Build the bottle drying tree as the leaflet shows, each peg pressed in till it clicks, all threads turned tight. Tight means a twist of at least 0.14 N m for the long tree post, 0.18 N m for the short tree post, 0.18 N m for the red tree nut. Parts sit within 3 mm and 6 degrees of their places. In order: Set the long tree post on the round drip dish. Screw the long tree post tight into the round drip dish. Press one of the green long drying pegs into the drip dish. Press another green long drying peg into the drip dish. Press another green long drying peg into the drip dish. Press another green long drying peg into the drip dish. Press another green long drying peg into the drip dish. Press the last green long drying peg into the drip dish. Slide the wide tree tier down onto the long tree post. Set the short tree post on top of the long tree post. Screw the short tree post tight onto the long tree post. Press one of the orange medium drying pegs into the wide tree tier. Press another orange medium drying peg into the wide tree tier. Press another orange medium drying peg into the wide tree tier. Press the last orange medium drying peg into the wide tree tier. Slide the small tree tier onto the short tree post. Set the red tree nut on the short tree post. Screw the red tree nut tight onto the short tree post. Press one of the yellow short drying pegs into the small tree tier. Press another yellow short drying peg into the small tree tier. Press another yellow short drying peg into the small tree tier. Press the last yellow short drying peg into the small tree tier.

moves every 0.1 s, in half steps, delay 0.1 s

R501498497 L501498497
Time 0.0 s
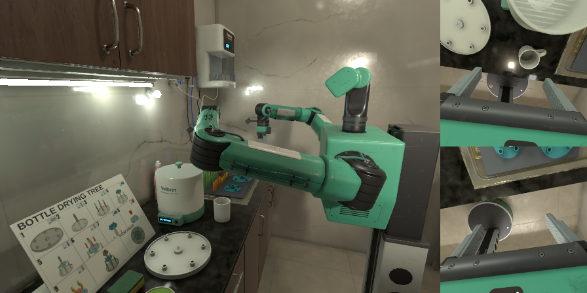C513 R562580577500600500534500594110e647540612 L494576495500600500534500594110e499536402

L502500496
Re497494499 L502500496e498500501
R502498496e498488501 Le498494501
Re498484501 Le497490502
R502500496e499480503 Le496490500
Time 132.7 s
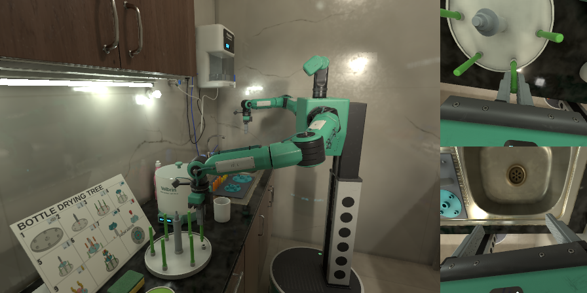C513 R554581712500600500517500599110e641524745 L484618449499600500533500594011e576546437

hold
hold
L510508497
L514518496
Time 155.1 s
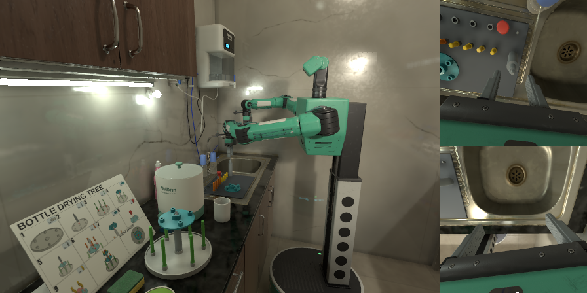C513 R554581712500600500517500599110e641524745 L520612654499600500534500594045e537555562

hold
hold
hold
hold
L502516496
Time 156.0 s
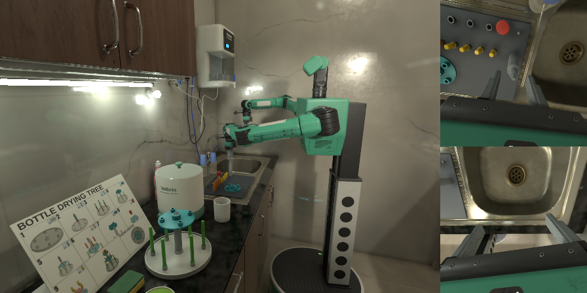C513 R554581712500600500517500599110e641524745 L520620654500600500534500594045e539561562

L502556499
L503548498e512522509
L503534498e509510507
L503516498
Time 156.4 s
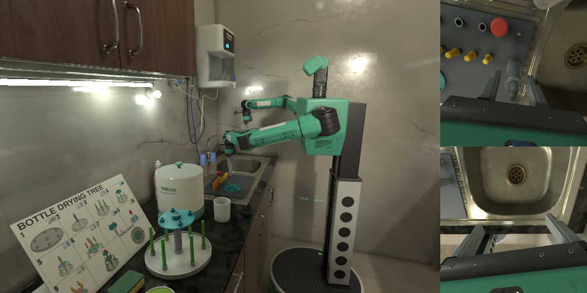C513 R554581712500600500517500599110e641524745 L520632654500600500534500594045e541565563

hold
L501498497
L501498497501500502460
L501498497501500502460
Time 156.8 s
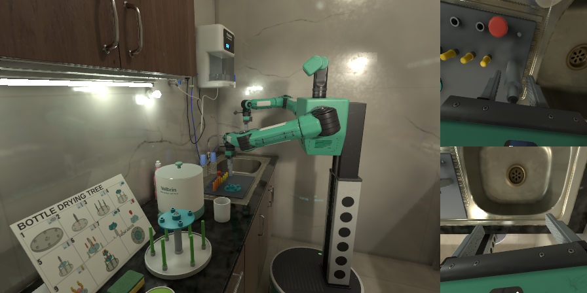C513 R554581712500600500517500599110e641524745 L520633654499600500534500594037e541566563

L501496497500500500463
hold
hold
L503498498
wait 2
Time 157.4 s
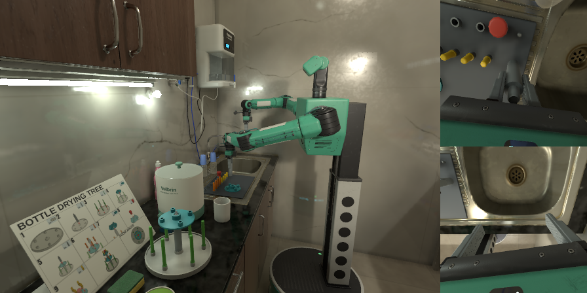C513 R554581712500600500517500599110e641524745 L520633654499600500534500594027e541566563

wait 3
L501470497500482500500
L501444495502464499500
L501424483500458500500
L502422464500458500500
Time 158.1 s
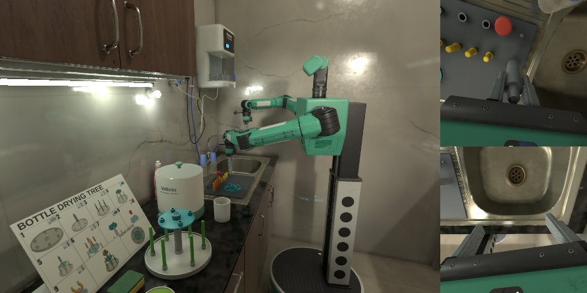C513 R554581712500600500517500599110e641524745 L520626654500600501517499599027e539562560

L500434426500458500500e468480426
L499454389500460500500e464490391
L500468370500460500500e470500376
L502476366501458497500e480502377
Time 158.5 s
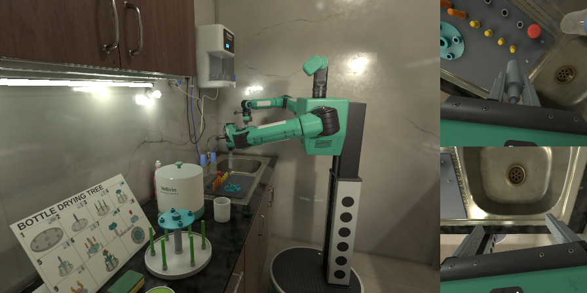C513 R554581712500600500517500599110e641524745 L519613636498600501486499599027e531560539

L502478366499458498500
L500478367499458498500
L501478369499458498500
L500478367499458498500
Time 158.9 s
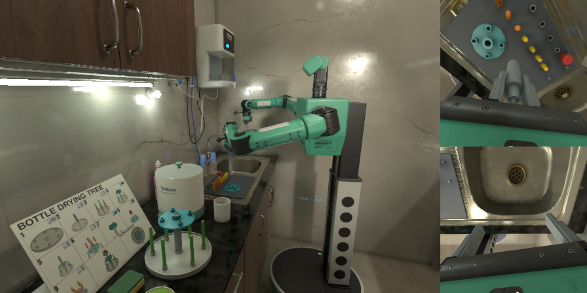C513 R554581712500600500517500599110e642524745 L519608608499600501456498590027e531560511

L499478366499458498500e522492380
L498478367499458498500e529488380
L493478367499460498500e537486383
L491478368499460498500
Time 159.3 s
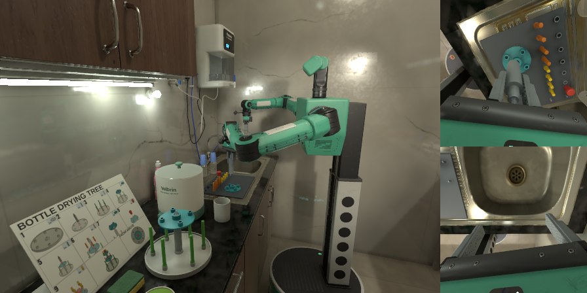C513 R554581712500600500517500599110e642525745 L518603580499600501430498571027e537558484

L487476368500458500500
L483478369500458500500
L477478372499458498500
L471476373499458498500e557472420
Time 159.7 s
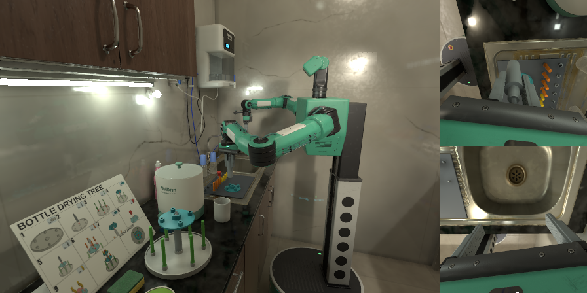C513 R554581712500600500517500599110e642525745 L514599552499600501411499546027e550555462

L468476375500458500500
L464476377500460500500
L462478376500460500500
L457476377498458501500
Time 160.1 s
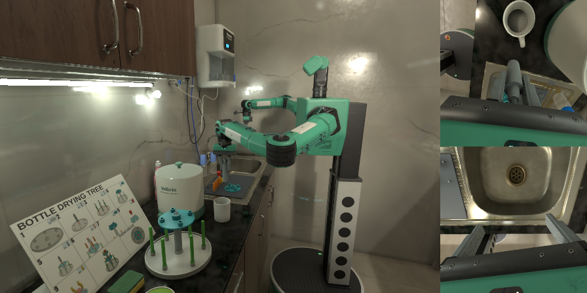C513 R554581712500600500517500599110e642524745 L506594525500600501401500517027e562550447

L452476380498458501500
L448476382500458500500
L445478384500458500500e517484485
L445478384498460501500e510480489
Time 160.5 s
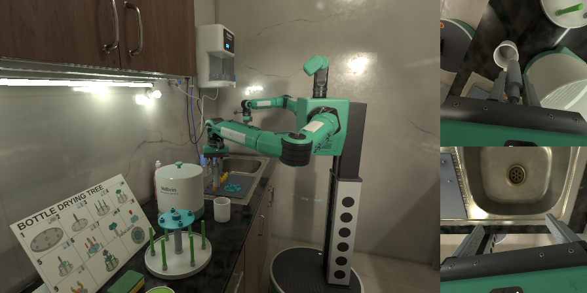C513 R554581712500600500517500599110e641524745 L495589498500600502401500485027e570546441

L446476385498460501500
L443476385498458501500
L443476385498458501500
L444478387498458501500
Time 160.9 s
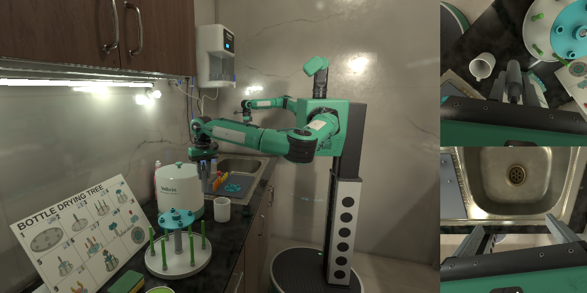C513 R554581712500600500517500599110e641525745 L482584473500600501411500455027e569544441

L443478388498458501500
L446478393498460501500e460480531
L454480406498460501500
L463486426498458501500
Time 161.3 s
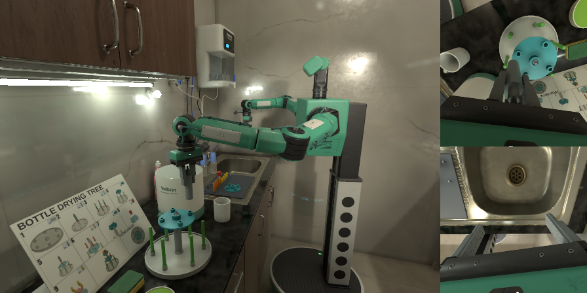C513 R554580711500600500517500599110e641524745 L470580449500600502429501430027e562540446

L479514461498458501500
L494536490498462501500
L501528502497478499500
L502508503498492501500
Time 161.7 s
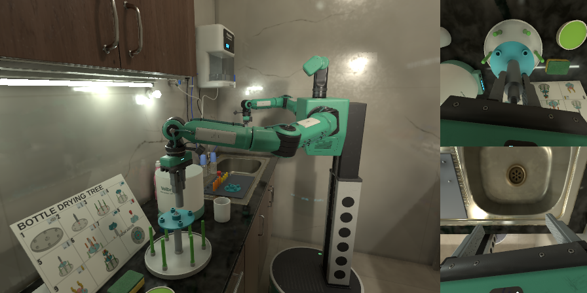C513 R554581712500600500517500599110e642525745 L466584441499600501452501412027e560542448

hold
hold
hold
hold
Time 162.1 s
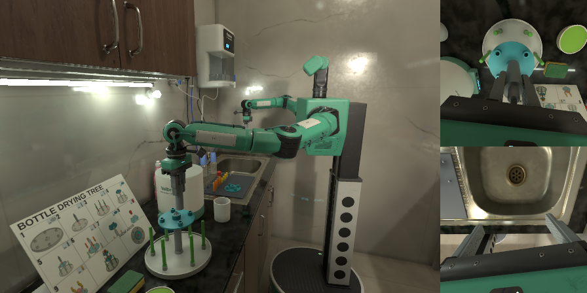C513 R554581712500600500517500599110e642525745 L466585442499600501453500412027e560542448

hold
L502498503
hold
hold
hold
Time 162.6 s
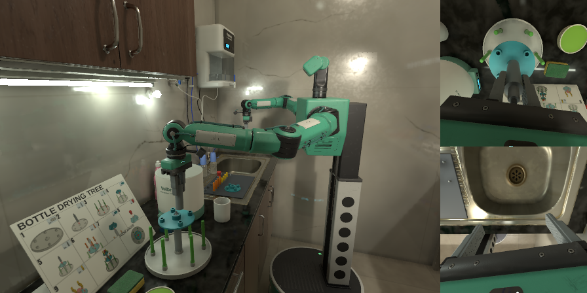C513 R554581712500600500517500599110e642525745 L466585442499600501453500412027e560542448

L494504506
L486510511
L484512512
L487512510
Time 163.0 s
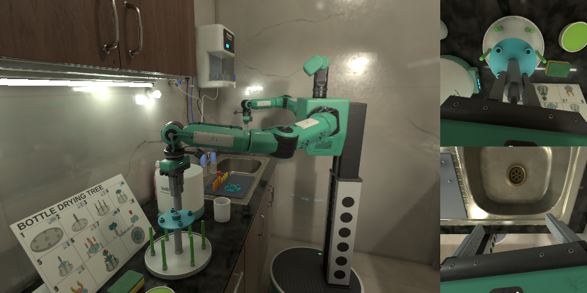C513 R554581712500600500517500599110e642525745 L463587444499600501453500412027e557542451

L494512506
L499512503
L503512501
L503512501
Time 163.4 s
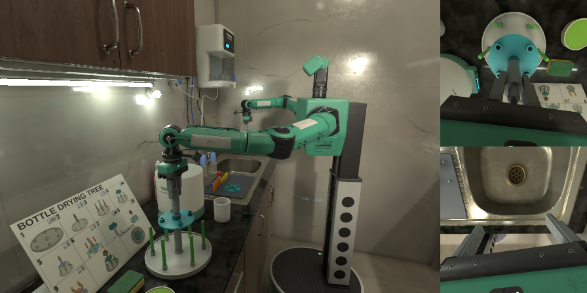C513 R554581711500600500517500599110e642525745 L462590445499600500453500412027e556544452

L503506501
L503502501
hold
hold
L503502501502546499500
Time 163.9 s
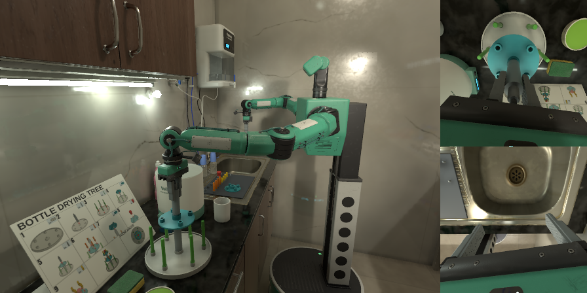C513 R554581712500600500517500599110e642525745 L462590445499600500453500412027e556544452

L503502501500592500500
L503502501500608500500e493492504
L502502499502610499500
L503502501500612500500
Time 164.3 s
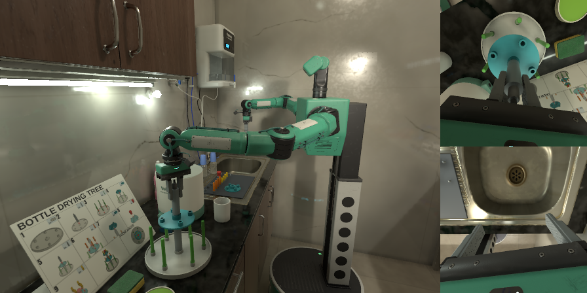C513 R554581712500600500517500599110e641524745 L462590445499600500410499456027e556543452

L503502501500610500500
L503502501502610499500
L501502502500610500500
L503502501500612500500e496498505
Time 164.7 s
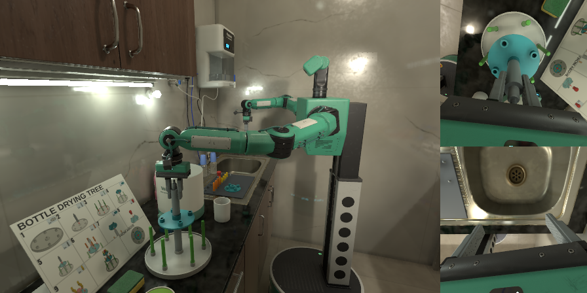C513 R554581712500600500517500599110e641524745 L462590445500600500407500536027e556543453

L503504501500612500500
L503504501500610500500
L503504501500610500500e495494503
L503504501500610500500
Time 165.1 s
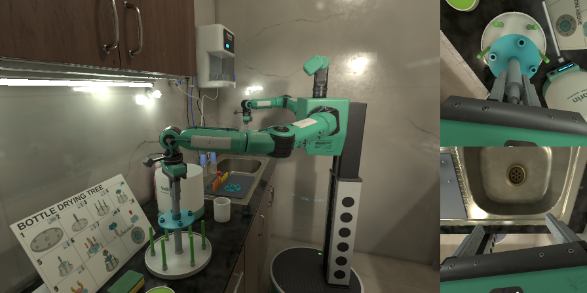C513 R554581712500600500517500599110e641524745 L462591445499600500463500593027e556542452

L503504501500610500500
L503504501502612499500
L503504501502612499500
L504504502501610502500
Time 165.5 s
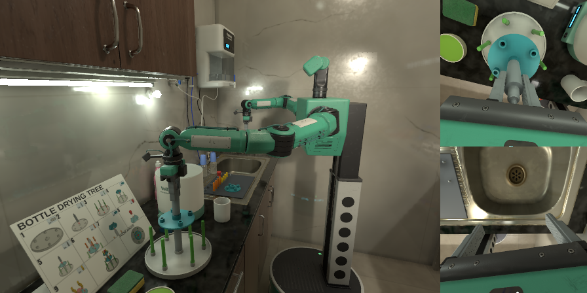C513 R554581712500600500517500599110e641525745 L462591445500600500543500590027e556542452

L504504502501610502500e496496500
L503504501502612499500
L503504501502612499500
L503504501501610502500
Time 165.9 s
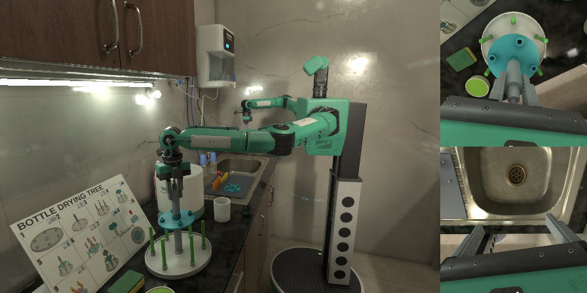C513 R554581712500600500517500599110e641524745 L462591445500600500595500530027e556541452

L503504501501610502500
L503504501502610499500e497498507
L503504501502612499500
L503504501502612499500
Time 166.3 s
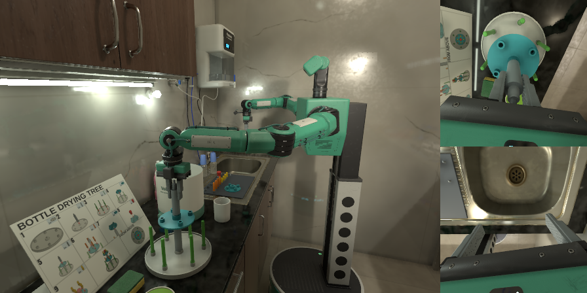C513 R554581712500600500517500599110e641524745 L462591445499600500587500451027e556541452

L503504501500602500500
L503504501502564499500
L504504500502524499500
hold
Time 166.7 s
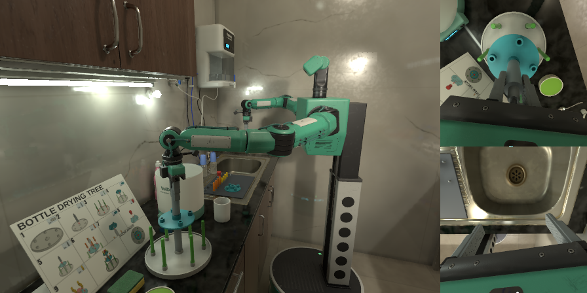C513 R554581712500600500517500599110e641524745 L462591445499600500545500411027e556541452

hold
L502498499500500500500
hold
hold
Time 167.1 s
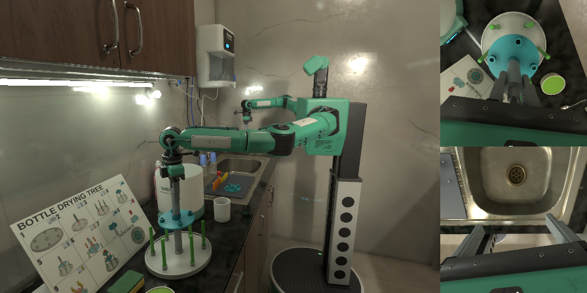C513 R554581712500600500517500599110e641524745 L462591445500600500544500410027e556541452

hold
L503498501500500500510
L503498501500500500509
hold
